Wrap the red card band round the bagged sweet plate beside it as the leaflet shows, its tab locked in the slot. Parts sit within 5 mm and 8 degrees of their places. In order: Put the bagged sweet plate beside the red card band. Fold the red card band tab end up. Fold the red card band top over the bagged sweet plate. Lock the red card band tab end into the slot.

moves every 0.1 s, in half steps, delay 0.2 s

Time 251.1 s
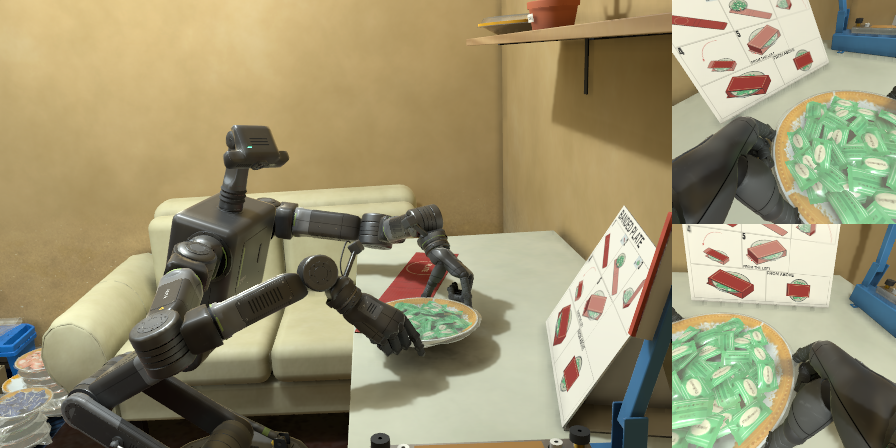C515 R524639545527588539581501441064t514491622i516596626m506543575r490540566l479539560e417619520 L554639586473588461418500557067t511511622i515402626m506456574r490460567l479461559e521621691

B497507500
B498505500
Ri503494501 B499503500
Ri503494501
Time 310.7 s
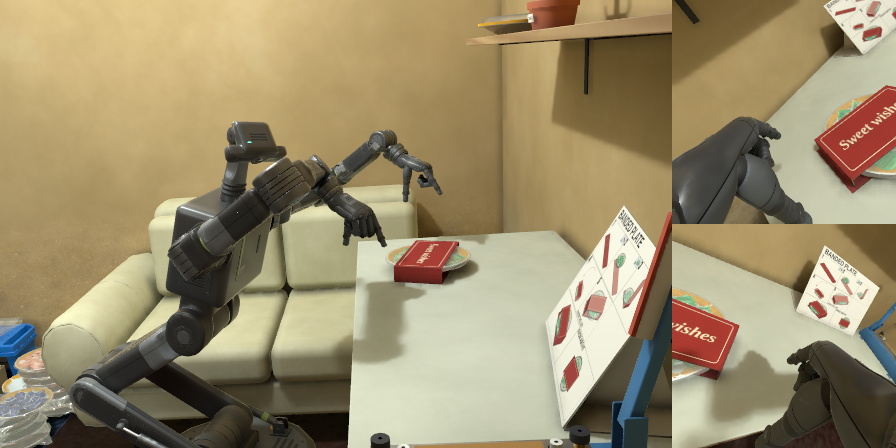C515 R512617652513599504582492443071t515488623i515605624m506543574r490540566l478539560e469565587 L559609742513596476416524548072t515513623i515394624m506456574r490460566l478461559e478611801

hold
hold
hold
hold
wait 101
done
